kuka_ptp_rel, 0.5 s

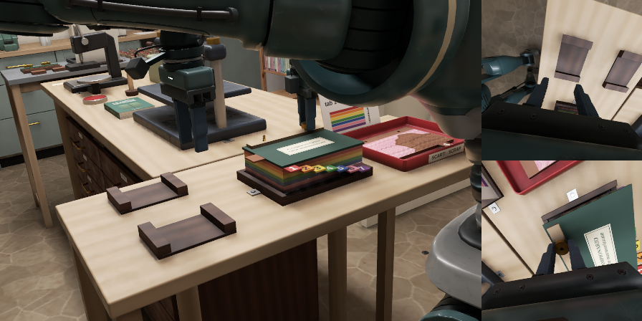R joints 87 37 -99 91 -93 80 165, 498 -175 103, 0 -1 -100, -93 36 -1, 25. L joints 106 53 -108 119 -83 81 -36, 393 208 185, 0 0 -100, 99 -16 0, 50. Torso joints 450. Base. Camera -252 615 423, 74 -58 -35, -64 -77 -8

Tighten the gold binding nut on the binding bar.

R: PTP_REL {A1 -0.02, A2 0.38, A3 0.03, A4 0.41, A5 -0.05, A6 -0.21, A7 -2.73}
R: GRIP(40.0)
L: PTP_REL {A1 0.03, A2 -0.02, A3 0.01, A4 0.04, A5 0.00, A6 0.01, A7 0.06}
